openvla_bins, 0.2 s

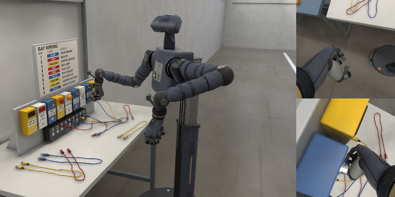R -419 18 2195, -47 87 -16, 30 33 90, 0, tips 12 39 104, 18 61 107, 7 45 62, -10 43 56, -22 42 51. L 45 199 1397, 38 71 60, 76 -60 23, 11, tips 17 -29 107, 18 -65 107, 7 -44 74, -10 -41 66, -21 -39 59. Base. Camera 803, 2 -96 -29

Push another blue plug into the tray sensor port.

130 128 127 128 128 128 0 128 128 128 128 128 128 128 128 128 128 128 128 128 128 128 128 128 128 128 128 128 28 128 128 128 128 128 128 128 128 128 128 128 128 128 128 128 128 128 128
